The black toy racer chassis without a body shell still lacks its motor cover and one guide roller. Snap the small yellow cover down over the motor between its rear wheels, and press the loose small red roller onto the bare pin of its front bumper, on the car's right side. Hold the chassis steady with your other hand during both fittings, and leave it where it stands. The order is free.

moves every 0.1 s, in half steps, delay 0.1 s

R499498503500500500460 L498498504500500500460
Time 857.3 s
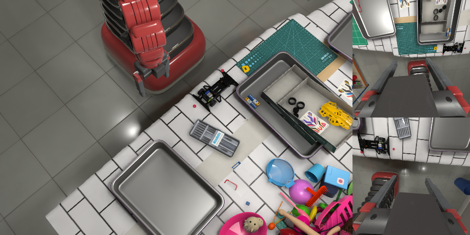C568 R482727370500600500426500432080e466664416 L599698430500600500426500432080e578626475

R499494503496498498460 L489500497497504499460
R501490506494496494460 L473504486495510499460
R504480511488490488463 L450508469488520500500
R506472518484484484500 L427512454483530498460
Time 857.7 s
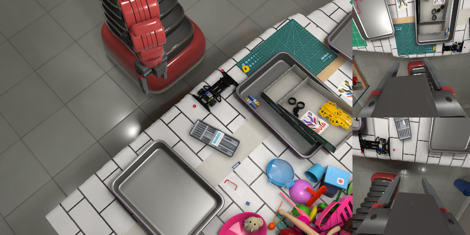C568 R482726370502600498427500431053e464664417 L597699429500600499424499435059e577627475

R509468523482480481500e400516515 L407516441478538499468
R510468529481476479500e401520514 L397520435476542498500
R513466530481476476500 L394520434474542499500
R514464531481474476500 L394520434474542499500
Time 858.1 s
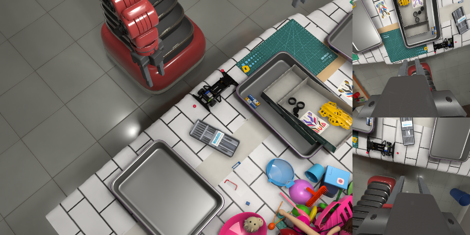C568 R483722373512599488435499424037e450666419 L583702419500599488413494451020e571633475

R513460530481474476500 L394520434474542499500
R514458529481472476500 L393520432474544499500
R514458529482472478500e443514517 L394520434474544499500e472522491
R514456529484470477500 L396518433474544499500e459528485
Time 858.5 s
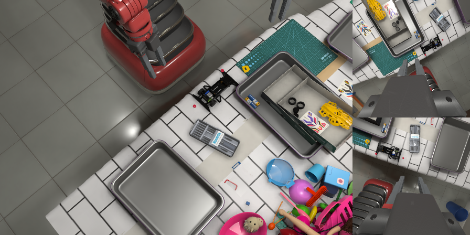C568 R485716377525595481446498416037e437667423 L567706408496597476404490474020e563638475

R516454528484470477500 L394520434474544499500e459528482
R516452528485468479500 L396520433474542499500
R514452529487468478500 L395522436476542498500
R515452530490468478500e461500509 L397520435474542499500
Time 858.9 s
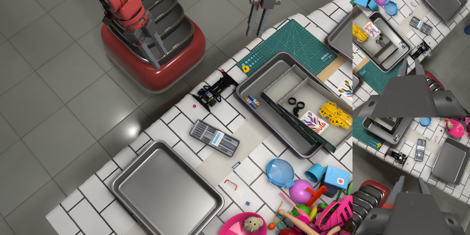C568 R488710381539590479460496409037e429669426 L551709397490593464401489498020e556642472

R515452530492468479500e465496504 L395520436473544497500
R516452532495466480500e469490502 L394520434473544497500
R516452532497466479500e476494495 L395520436475544496500
R516452532500466479500 L397520435473542497500
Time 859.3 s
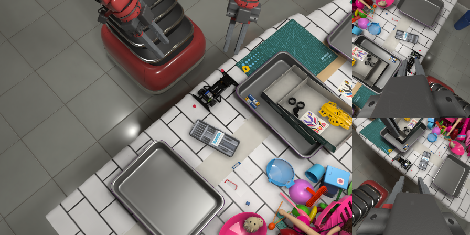C568 R490702385552584483476495403037e423668427 L534713387481588456403491523020e549647468

R515452530501468481500e489494485 L399520438476542498500
R515456530503468482500e494492485 L406520442476538498500
R512462528504474484500 L419516448478534499500
R510468522505478485500 L435510459483526498500
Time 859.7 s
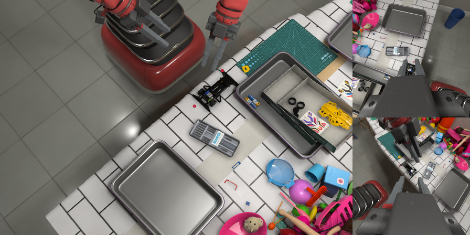C568 R492696390563578493493498400037e421667426 L518717377471582451411496545020e541653461

R507476517 L456506472487518498500
R506484510501492495500e503492494 L476502486e485508486
hold
hold
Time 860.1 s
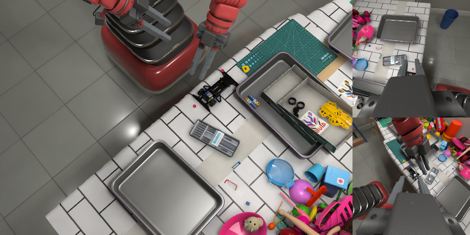C568 R493692392567574500501500400037e421667424 L512718372467579449416500554020e537657457

hold
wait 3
R499496503
R500494504 L501494506
hold
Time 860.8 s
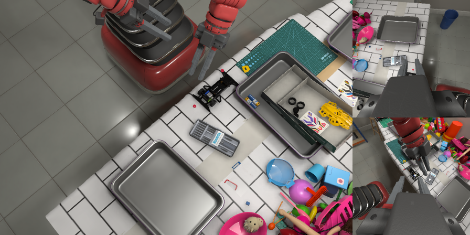C568 R494692392567574500501500400037e420666424 L511718372467579448416500554020e536657457

hold
hold
L500496504
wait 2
R499500503 L500498504
R499506503e503510498 L500506504e499510498
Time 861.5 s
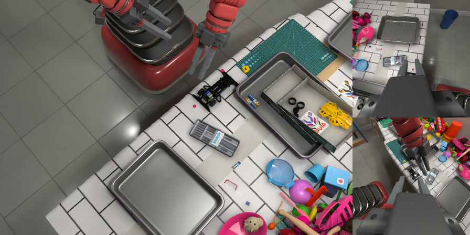C568 R494692392567574500501500400037e420666424 L511718372467579448416500554020e536657457

R499518503e503522498 L500518504e499522498
R500532504e503536498 L500532504e501538497
R500546504e503550498 L499546503e501552497
R500558504e503560498 L499558503e501562497
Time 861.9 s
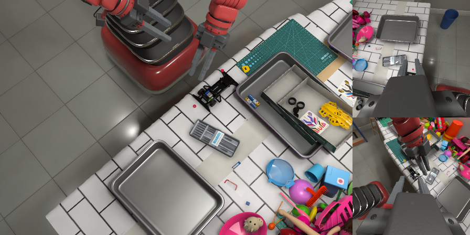C568 R493695392567574500501500400037e420668425 L511720372467579448416500554020e536659457

R499568503e504570500 L499570503e500568496
R499570503e504570500 L500570504e501568497
R499568503e504570500 L499568505e501568497
R499562503e503566498 L499562503e501566497
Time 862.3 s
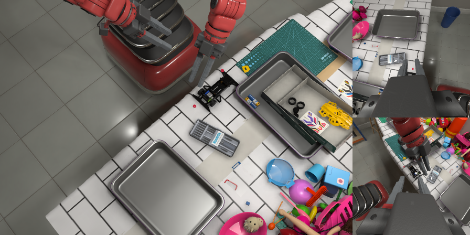C568 R493705392567574500501500400037e420678425 L511731372467579448416500554020e536670457

R502562503e505566497 L499562503e501566497
R502560503e505566497 L499560503e501564497
R499560503e505564497 L499560503e501564497
R499562503e503564498 L500560504e501564497
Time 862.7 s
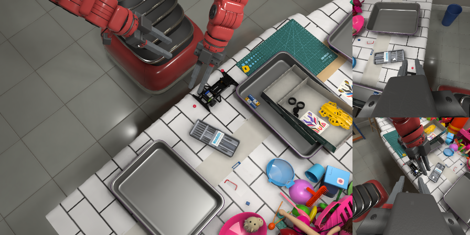C568 R494716392567574500501500400037e420689425 L511741372467579448416500554020e536680457

R499560503e503564498 L500560504e501562497
R500560504e503564498 L500560504e501564497
R500558504e504564495 L499560503e501562497
R499560503e503564498 L499560503e501564497
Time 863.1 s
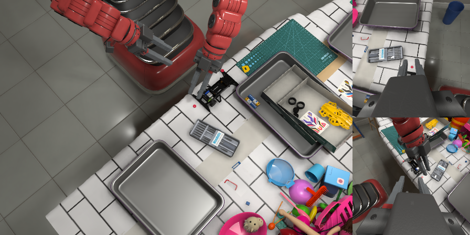C568 R493726392567574500501500400037e420699425 L511751372467579448416500554020e536690457

R499560503e505566497 L499560503e501564497
R501560502e505564497 L499558503e501564497
R501554502e504562495 L499554503e501560497
R501544502e503554494 L500544504e502554499
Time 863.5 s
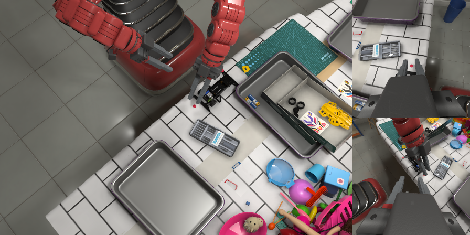C568 R493735392567574500501500400037e420709425 L511761372467579448416500554020e536700457

R499532503e503540494 L500532504e502538496
hold
hold
hold
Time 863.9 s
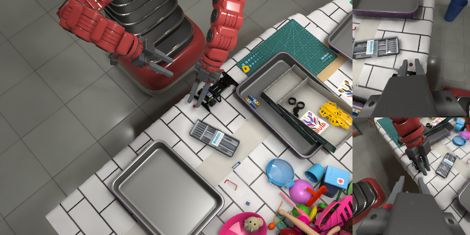C568 R493742392567574500501500400037e420716424 L511767372467579448416500554020e536707457

hold
hold
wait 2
L500504500498502501500
L502512496
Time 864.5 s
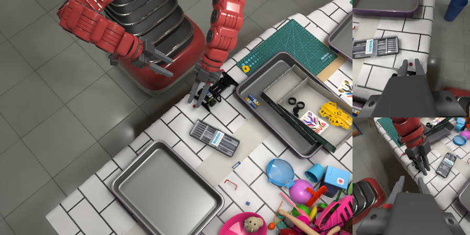C568 R493742392567574500501500400037e420716424 L511768372467579448416500554020e536707457

L501516497
L502516499
L501512502
L499508503
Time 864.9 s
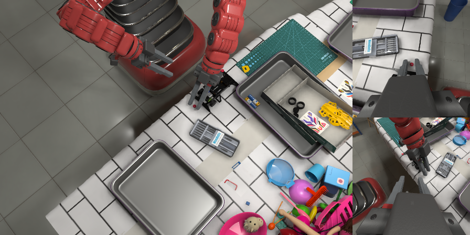C568 R493742392567574500501500400037e420716425 L511770371466579448416500555020e536708457

hold
hold
hold
L500498504500500500480
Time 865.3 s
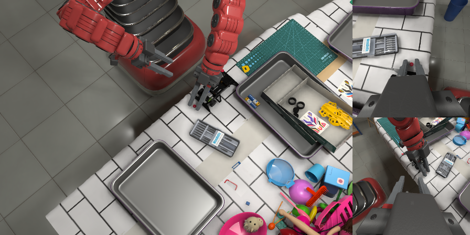C568 R493742392567574500501500400037e420716425 L511772371466579448416500555020e536709456

hold
hold
hold
hold
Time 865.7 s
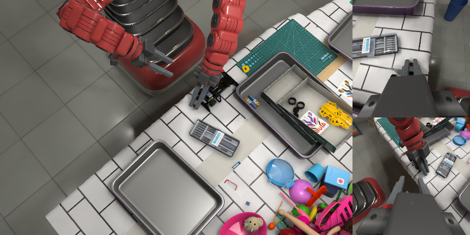C568 R493742392567574500501500400037e420716425 L511772371466579448416500555010e536709456

hold
R508502502 L505484509497496499500
R517506502 L511470515497492499500
R531514501 L515456521493480500500
R539518500 L521450527491470501500e488518563
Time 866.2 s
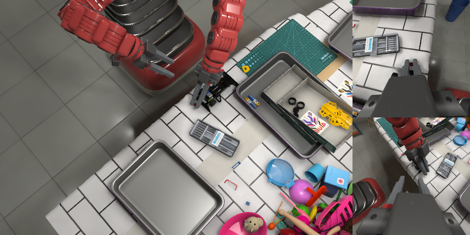C568 R495743392567574500501500400037e421716424 L512769372468578447415501552010e537709458

R545520497 L523448528487462501500e462538573
R547520498 L530442524484458500500e432548570
R545520497 L536442523482458501500e403552559
R544520500 L546452527485458502500e390548546
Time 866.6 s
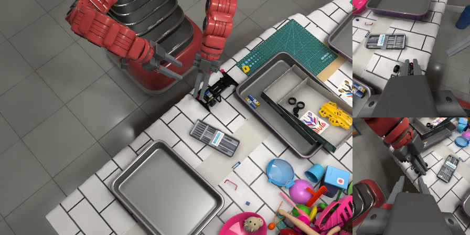C568 R502746391567574500501500400037e426719423 L515762376479574436407504536010e532714468

R544520500 L551468533488456503500e383546538
R546520499 L555486542491454501500e387542533
R550520499 L554492545490452499500e395538531
R552520498 L555494547489452497500
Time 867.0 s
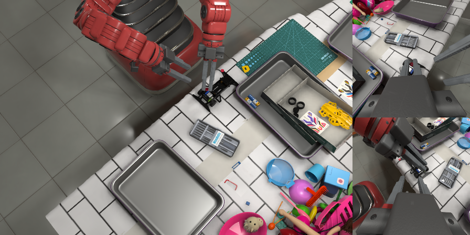C568 R509750391567574501501500400037e432721422 L523755380493568427401504513010e515720475

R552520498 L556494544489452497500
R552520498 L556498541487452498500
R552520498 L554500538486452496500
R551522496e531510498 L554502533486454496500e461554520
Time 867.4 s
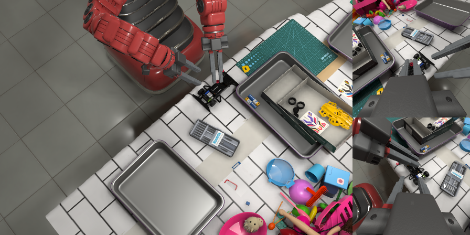C568 R517754390567574501501500400037e439724421 L532755387512564424401504487010e502725481

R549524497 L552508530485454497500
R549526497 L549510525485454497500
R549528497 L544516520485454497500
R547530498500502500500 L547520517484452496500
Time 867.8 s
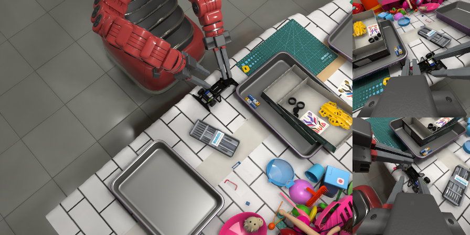C568 R525758389567574501501500400037e446726421 L541757391532558425407503462000e497732484

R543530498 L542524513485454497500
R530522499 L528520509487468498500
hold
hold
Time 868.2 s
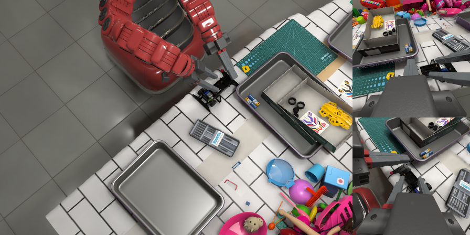C568 R531762388567574501500500400037e452728421 L547761393549553430418500443000e495739485

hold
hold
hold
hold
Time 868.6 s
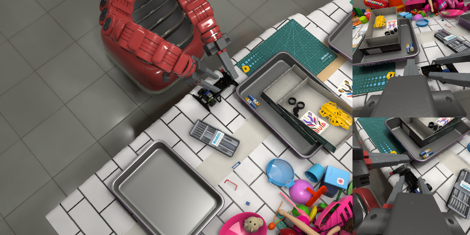C568 R532763388567574500500500400037e452729421 L547761393550552431419500441000e495740485

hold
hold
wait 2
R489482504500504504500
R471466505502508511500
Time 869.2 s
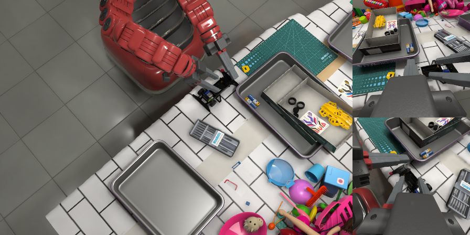C568 R532763388567574500500500400037e452729421 L547761393550552430419500441000e495740485

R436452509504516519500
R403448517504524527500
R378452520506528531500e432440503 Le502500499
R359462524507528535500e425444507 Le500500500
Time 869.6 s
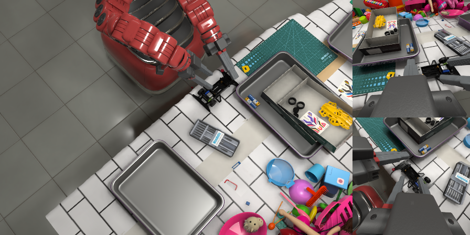C568 R524757389561579497493501400037e447723421 L547761393550552430419500441000e495740485

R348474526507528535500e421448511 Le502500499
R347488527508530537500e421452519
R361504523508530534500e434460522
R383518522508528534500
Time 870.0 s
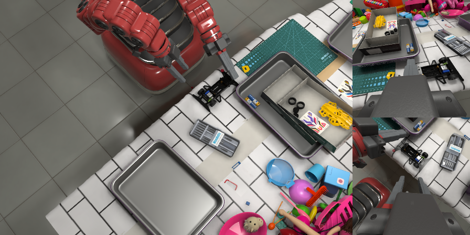C568 R501753393544589490476501403037e435714423 L547761393550552430419500441000e495740485

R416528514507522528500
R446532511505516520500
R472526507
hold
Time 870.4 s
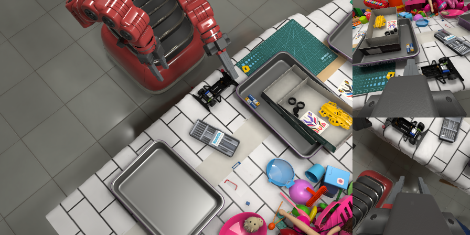C568 R486756395528595489464500407037e429710426 L547761393550552430419500441000e495740485

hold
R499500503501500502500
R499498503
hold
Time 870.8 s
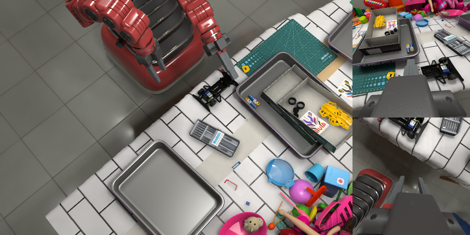C568 R484759395526596489462500408037e428711427 L547761393550552430419500442000e495740485

L499496505500500500519
L492488521503502501500
L481478543506504503500
L465470576511508507500
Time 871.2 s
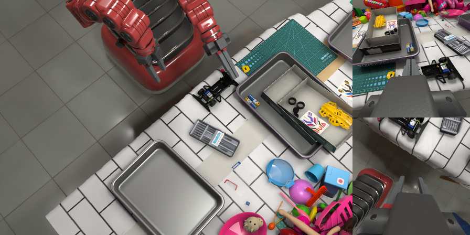C568 R484759395526596490462500408037e429711426 L547761394550552431419500442009e495740486

L454472603519510512500
L447492624525514515500
L448520632532520519500
L451554630534526519500
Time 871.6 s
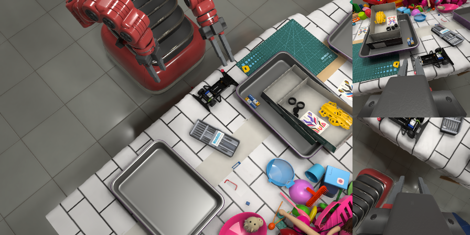C568 R484759395526596490462500407037e429711426 L541757407543559432416500446019e486734493

L458576622533532518500
L467592607531538514500
L474602594527542510500
L483610582525546506500e532542539
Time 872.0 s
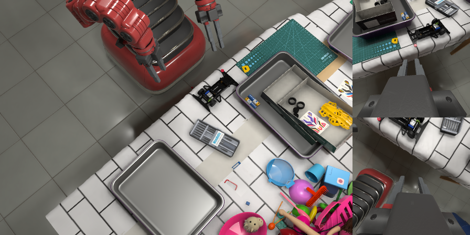C568 R484759395526596490462500407037e429711426 L534767426527574438408500460019e483734502

L491608572518548503500e540546537
L493608567515550503500e543550535
L493602564511550503500e546552536
L493600564508550502500e548554535
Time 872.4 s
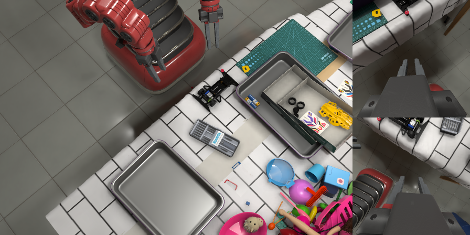C568 R484759395526596490462500407037e429711426 L532784438509581442401500485019e489741508

L492594562507552500500e547552533
L492590565504552500500
L493582564503552501500
L492580565502550499500
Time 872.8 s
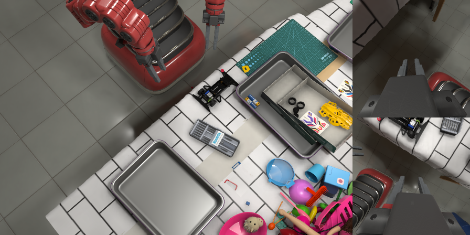C568 R484759395526596490462500407037e429711426 L531800447493583445401500513019e496749514

L491578563500552500500
L487578565500552500500
L489576564501552502500
L489572564498550501500
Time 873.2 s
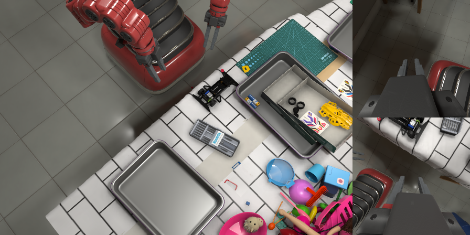C568 R484759395526596490462500407037e429711426 L529813457479584450408500540019e503758519

L487570565499552503500
L487568565498552504500
L489566564498552504500e550538522
L484564565496550505500
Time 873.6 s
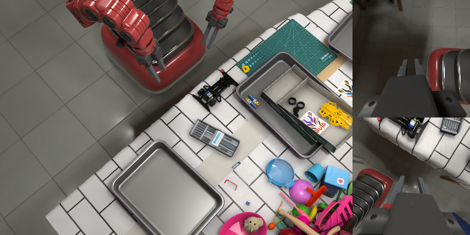C568 R484759395526596490462500407037e429711426 L527825466465583457423500564019e511765523

L483560566496550505500
L481558567496550505500
L481556567498550504500
L482550561499546505500
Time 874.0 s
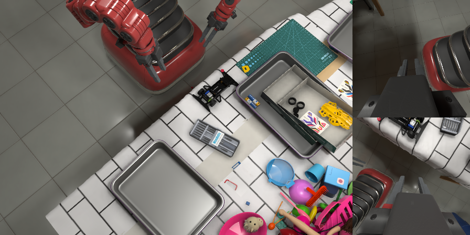C568 R484759395526596490462500407037e429711426 L525835476452581467443500582019e518771527

L484542551499540505500
L489532541498532504500
L490524531499524503500
L494514522
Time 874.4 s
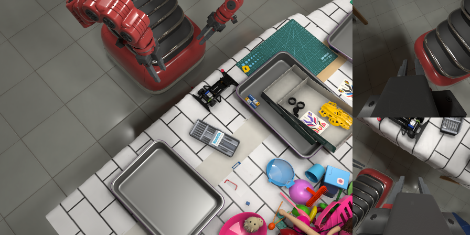C568 R484759395526596490462500407037e429711426 L522842485443579478464500593019e525774529

hold
hold
hold
hold
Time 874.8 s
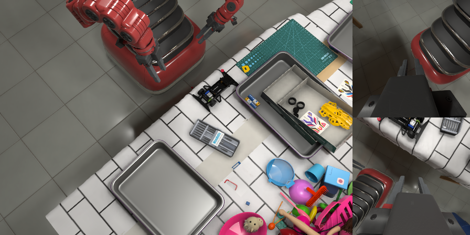C568 R484759395526596490462500407037e429711426 L521844487441579481470500595019e526775530

hold
hold
L499500498
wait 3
L498498501
L496500500498502501500
L488504503498504501500
